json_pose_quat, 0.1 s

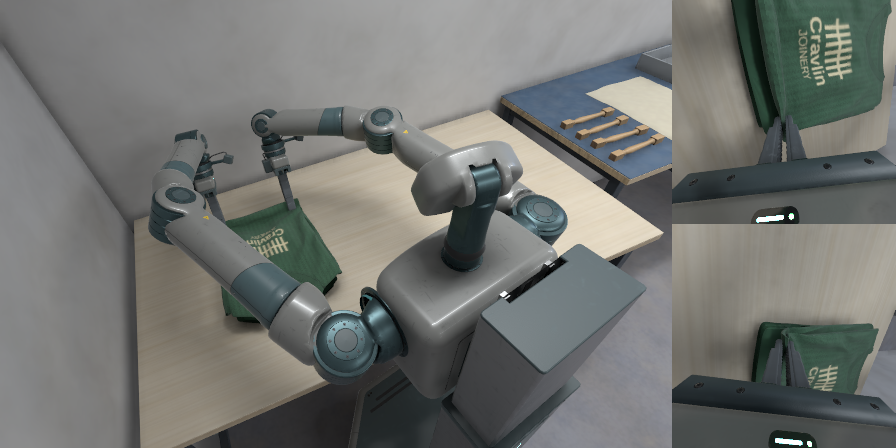R 647 80 90, -38 7 -92, -90 17 39, 7. L 687 292 90, -38 7 -92, -91 18 39, 7. Base. Camera -205 368 897, 62 -32 -72, -53 -84 -9
{"right": {"position": [0.647, 0.080, 0.090], "rotation": [0.127, 0.625, -0.755, -0.154], "gripper": 0.007}, "left": {"position": [0.687, 0.292, 0.090], "rotation": [0.125, 0.623, -0.757, -0.151], "gripper": 0.007}, "base": [0.000, 0.000, 0.000]}

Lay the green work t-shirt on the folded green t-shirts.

{"right": {"position": [0.652, 0.079, 0.088], "gripper": 0.005}, "left": {"position": [0.693, 0.291, 0.088], "rotation": [0.125, 0.623, -0.758, -0.151], "gripper": 0.006}}
